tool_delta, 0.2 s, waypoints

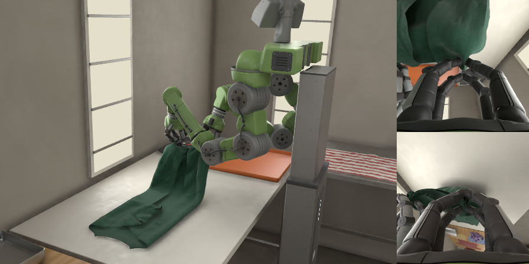R 46 572 1725, -35 93 -14, 84 24 -49, 0, tips 18 -2 147, 18 7 148, -18 12 145, -18 -5 145. L -75 558 1776, 8 89 46, -92 -11 37, 1, tips 18 9 146, 18 -8 144, -18 -5 147, -18 4 147. Base. Camera 779, 1 28 96, 100 -3 0

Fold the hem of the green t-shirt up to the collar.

R485498493502497500501t500534474i500451458m500457469r500541467 L505502485499500499499t500469479i500541470m500543463r500456462 B500500500
